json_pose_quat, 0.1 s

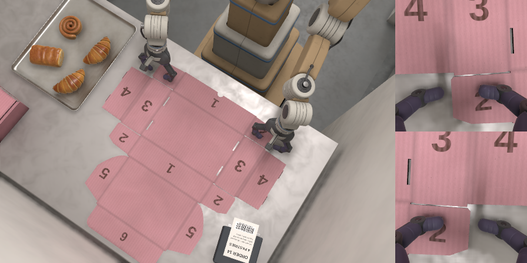R 431 -163 1, 26 8 -96, -1 -100 -8, 44, tips 0 -31 130, 0 30 129. L 445 266 1, 26 -9 -96, -5 -100 8, 44, tips 0 31 130, 0 -30 130. Base. Camera 780 220 1360, -18 -12 -98, -53 85 -1
{"right": {"position": [0.431, -0.163, 0.001], "rotation": [0.040, -0.991, 0.010, -0.130], "gripper": 0.044, "thumb": [0.000, -0.031, 0.130], "index": [0.000, 0.030, 0.129]}, "left": {"position": [0.445, 0.266, 0.001], "rotation": [0.045, 0.990, -0.020, 0.130], "gripper": 0.044, "thumb": [0.000, 0.031, 0.130], "index": [0.000, -0.030, 0.130]}, "base": [0.000, 0.000, 0.000]}

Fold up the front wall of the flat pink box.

{"right": {"position": [0.431, -0.154, 0.000], "rotation": [0.040, -0.991, 0.010, -0.129], "gripper": 0.045, "thumb": [0.000, -0.031, 0.131], "index": [0.000, 0.031, 0.130]}, "left": {"position": [0.444, 0.257, 0.001], "rotation": [0.046, 0.990, -0.019, 0.129], "gripper": 0.045, "index": [0.000, -0.031, 0.131]}}
